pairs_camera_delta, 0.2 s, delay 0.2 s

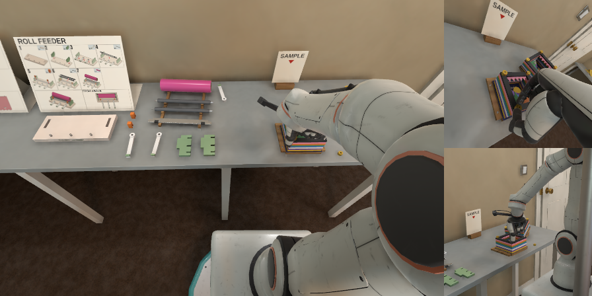R 263 -32 779, 1 58 82, 70 -58 41, 2, tips 25 49 154, 26 82 155, 9 64 89, -14 61 79, -31 60 72. Base. Head 0 54. Camera 1473, 0 -58 -81

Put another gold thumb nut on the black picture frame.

position x=+0 y=+1 z=+0 rotation rx=+0.1 ry=+3.7 rz=+5.9 grip=-2 thumb thumb_x=+1 thumb_y=+9 thumb_z=-3 index index_x=+1 index_y=-8 index_z=-4 middle middle_x=+0 middle_y=+0 middle_z=+1 ring ring_x=+0 ring_y=+0 ring_z=+1 little little_x=+1 little_y=+0 little_z=+1 | base forward=+0 left=+0 turn_left=+0.0
